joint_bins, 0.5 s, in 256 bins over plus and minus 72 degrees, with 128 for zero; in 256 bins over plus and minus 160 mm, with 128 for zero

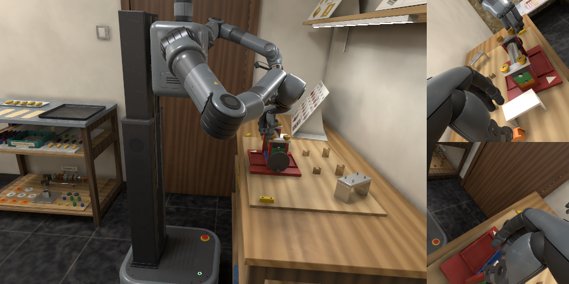R joints 31 56 -42 130 90 -74 -46, 382 -62 927, 1 0 -100, -36 93 0, 27, tips 19 25 123, 26 70 124, 6 69 124, -13 40 66. L joints 44 103 -53 126 126 -46 -52, 447 270 985, 0 0 -100, -28 96 0, 35, tips 17 -21 123, 26 -72 124, 6 -72 124, -13 -40 67. Torso joints 686. Base. Camera 238 -1076 1283, -5 93 -37, 100 8 4

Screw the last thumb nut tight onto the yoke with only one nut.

127 129 129 128 129 128 127 76 126 125 128 128 128 128 128 128 128 128 128 128 128 128 128 128 128 128 128 93 128 128 128 128 128 128 128 128 128 128 128 128 128 128 128 128
